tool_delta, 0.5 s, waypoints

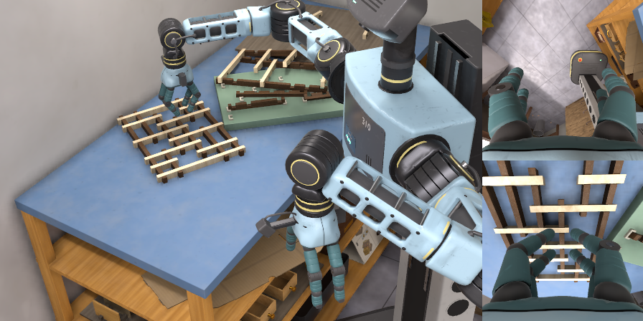R -225 1030 1634, 0 100 -1, 89 0 45, 21, tips 19 -19 131, 19 19 131, -19 19 131, -19 -19 131. L 72 825 801, 0 100 0, -26 0 96, 112, tips 19 65 131, 19 -65 131, -19 -65 131, -19 65 131. Base. Camera 1911, -3 60 80, 100 6 0

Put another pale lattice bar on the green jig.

R500497568500501500501t500500500i500500500m500500500r500500500 L500500500i500500500m500500500r500500500
